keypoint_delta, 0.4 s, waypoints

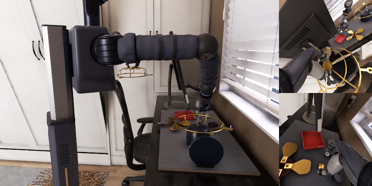R 321 383 1062, -20 97 9, 42 0 91, 49, tips 15 3 124, 15 91 125, 6 43 74, -10 40 66, -21 39 60. L -54 129 1356, -1 100 0, -100 -1 8, 33, tips 15 -23 124, 23 -71 125, 7 -72 125, -10 -43 56, -22 -42 51. Base. Camera 454, 0 23 97, 100 2 0

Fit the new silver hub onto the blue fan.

R550504507474490558518495511t500500500i500501500m500500500r500500499l500500500 L500500501515500498485499500t502480495i501508498m498510497r500500500l500500500 B500500500
